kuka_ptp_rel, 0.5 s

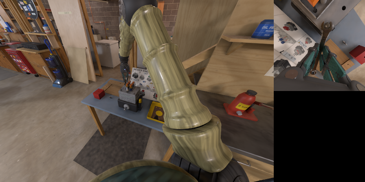R joints 135 4 -12 83 8 -52 10, 852 -369 215, 1 1 -100, 45 89 1, 13. Torso joints 600. Base. Head -32 38. Camera 124 -46 681, 67 -42 -62, -53 -85 0

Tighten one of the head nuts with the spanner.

PTP_REL {A1 0.78, A2 -1.80, A3 -4.55, A4 2.68, A5 5.70, A6 1.01, A7 13.60}
GRIP(0.0)
